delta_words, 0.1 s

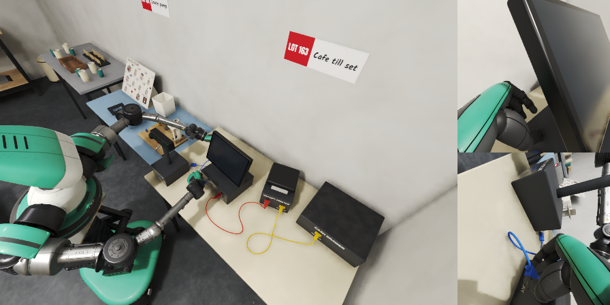R -127 914 607, 40 83 39, -68 -2 73, 6, tips 15 32 123, 16 61 124, 6 45 63, -10 42 56, -22 41 51. L -12 849 769, 45 75 -48, -89 42 -18, 15, tips 15 -26 124, 15 -67 125, 7 -43 74, -10 -40 66, -22 -39 59. Base. Camera 963, 2 74 68, 100 -2 0

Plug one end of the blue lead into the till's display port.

R right 1 down 2 away 1 tipaway 0 close 6t503530487i505471486m500500500r500500500l500500500 L right 0 tipaway 0 open 1t500500500i500500500m500500500r500500500l500500500 B500500500
